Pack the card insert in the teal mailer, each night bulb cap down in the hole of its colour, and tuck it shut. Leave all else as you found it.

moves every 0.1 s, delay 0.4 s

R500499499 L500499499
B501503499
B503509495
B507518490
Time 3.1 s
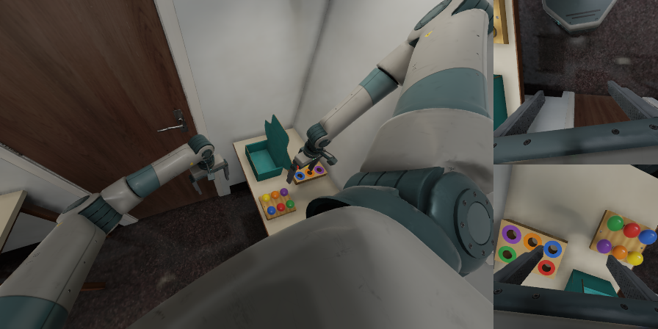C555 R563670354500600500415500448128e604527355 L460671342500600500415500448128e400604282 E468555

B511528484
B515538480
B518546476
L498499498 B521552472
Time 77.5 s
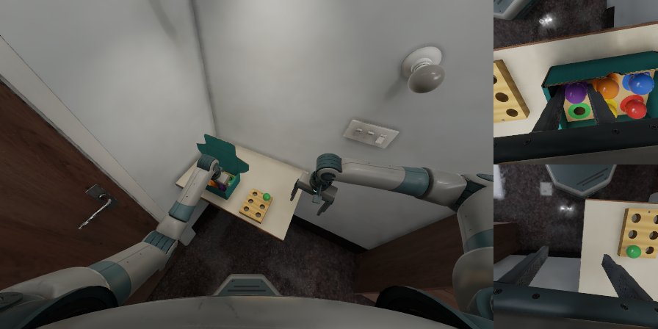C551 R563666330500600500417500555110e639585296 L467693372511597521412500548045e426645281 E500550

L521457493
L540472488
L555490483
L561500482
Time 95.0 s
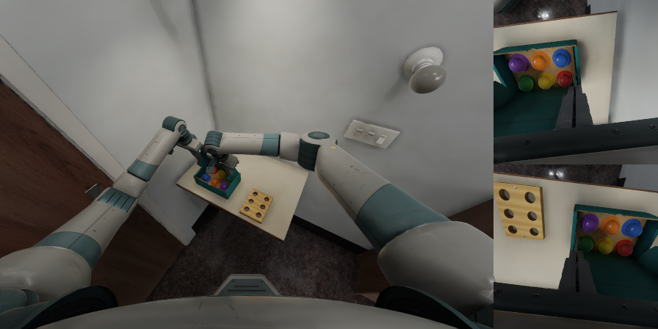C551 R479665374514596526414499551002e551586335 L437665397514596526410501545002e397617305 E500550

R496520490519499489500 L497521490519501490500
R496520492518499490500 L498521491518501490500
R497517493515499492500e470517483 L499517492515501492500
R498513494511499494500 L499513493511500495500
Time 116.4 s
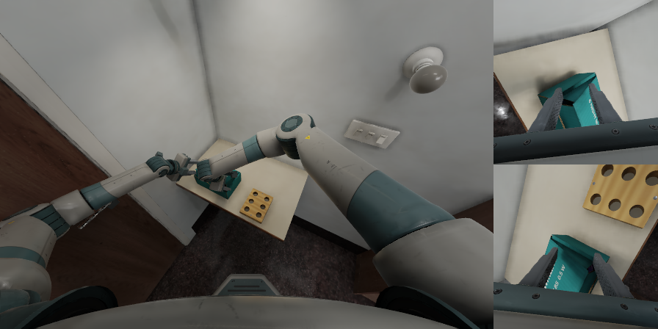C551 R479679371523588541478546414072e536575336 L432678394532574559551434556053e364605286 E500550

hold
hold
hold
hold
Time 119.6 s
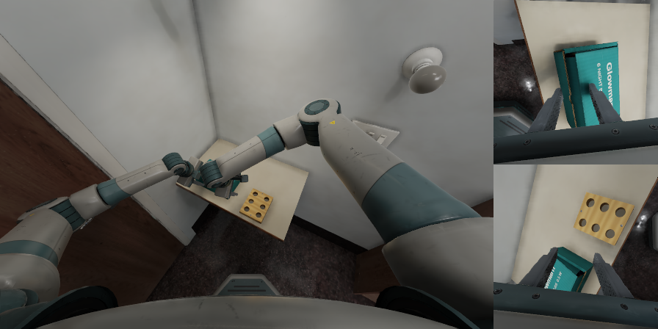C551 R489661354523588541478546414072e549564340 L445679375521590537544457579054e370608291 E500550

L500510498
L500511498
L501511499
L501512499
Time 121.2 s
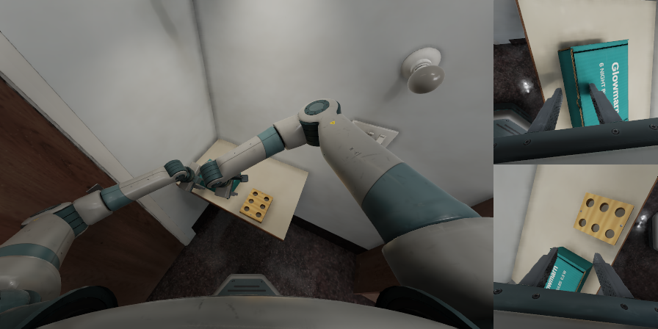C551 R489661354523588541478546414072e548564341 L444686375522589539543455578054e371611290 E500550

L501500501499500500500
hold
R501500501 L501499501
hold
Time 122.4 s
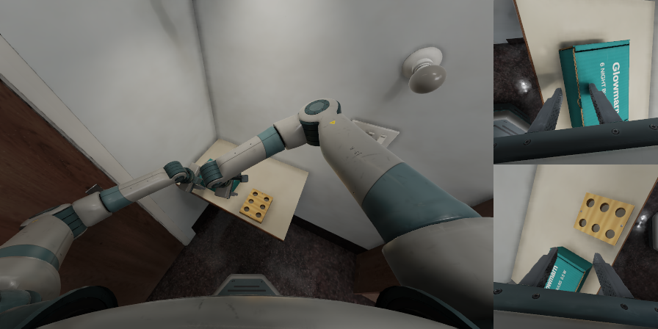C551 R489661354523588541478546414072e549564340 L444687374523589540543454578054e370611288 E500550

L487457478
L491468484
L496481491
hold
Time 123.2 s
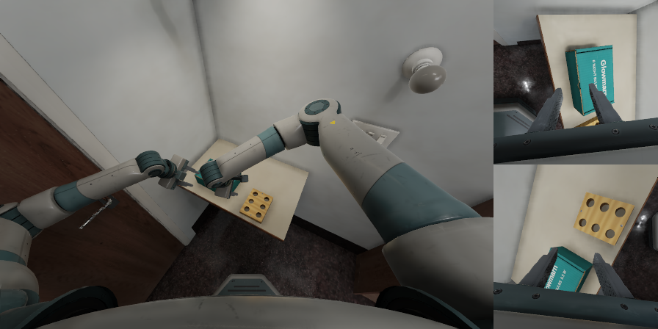C551 R489661354523588541478546414072e549564340 L436660363523589540543454578054e356596282 E500550

L501500498
hold
hold
L501499498
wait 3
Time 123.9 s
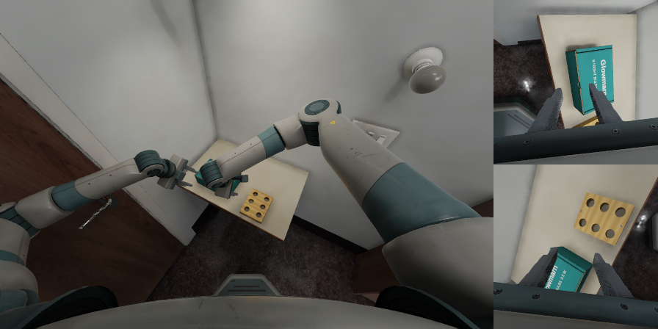C551 R489661354523588541478546414072e549564340 L436660362523589540543454578054e356596281 E500550

hold
hold
hold
hold
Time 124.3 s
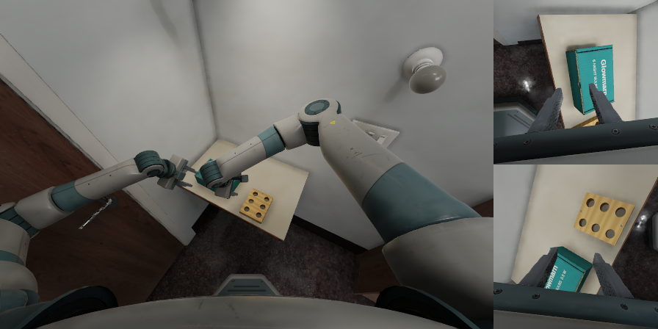C551 R489661354523588541478546414072e549564340 L436660362523589540543454578054e356596281 E500550

hold
hold
hold
hold
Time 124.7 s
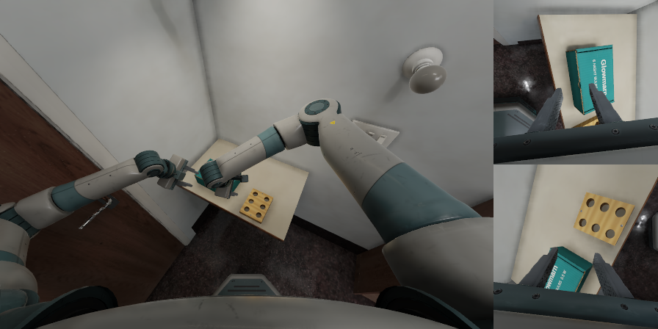C551 R489661354523588541478546414072e549564340 L436660362523589540543454578054e356596281 E500550

done
